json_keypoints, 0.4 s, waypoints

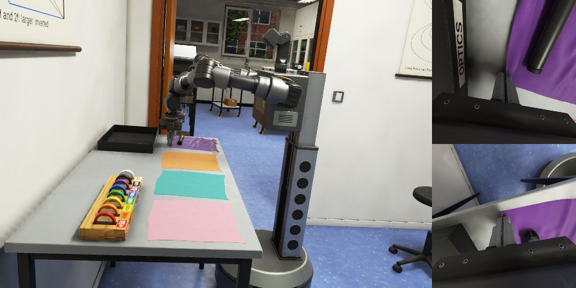R 572 -160 17, 0 0 -100, -100 5 0, 2. L 586 53 17, -1 0 -100, -100 5 1, 2. Base. Camera 546 1766 464, -11 -96 -25, -99 9 9
{"right": {"points": [572.1, -160.4, 137.4, 582.7, -160.8, 17.4, 561.0, -159.7, 17.4]}, "left": {"points": [586.8, 52.7, 137.4, 575.1, 53.1, 17.5, 597.2, 51.9, 17.3]}, "base": [0.0, 0.0, 0.000]}

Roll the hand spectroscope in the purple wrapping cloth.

{"right": {"points": [568.8, -160.6, 139.3, 582.5, -161.3, 19.6, 559.2, -160.1, 19.1]}, "left": {"points": [583.2, 53.6, 139.2, 573.2, 53.7, 19.1, 596.6, 52.5, 19.4]}, "base": [0.2, 0.0, 0.000]}
